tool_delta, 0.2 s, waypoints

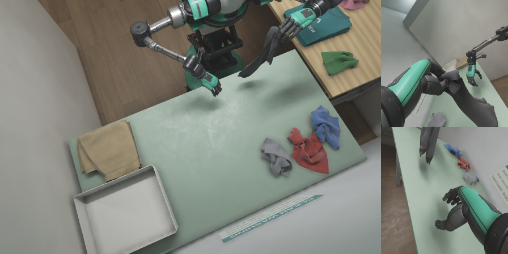R 84 1104 553, 0 100 1, 93 0 -37, 60, tips 15 9 124, 21 84 126, 4 84 125, -12 85 122, -27 87 109. L 356 804 636, -48 83 -29, 70 56 44, 0, tips 17 -48 120, 21 -63 126, 4 -60 125, -12 -54 122, -27 -56 109. Base. Camera 1206, -2 96 29, 100 2 0

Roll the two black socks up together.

R501499501500500500501t500500500i500500500m500500500r500500500l500499500 L501497500501500500500t501480489i499522491m500508496r500500500l500500500 B500500500
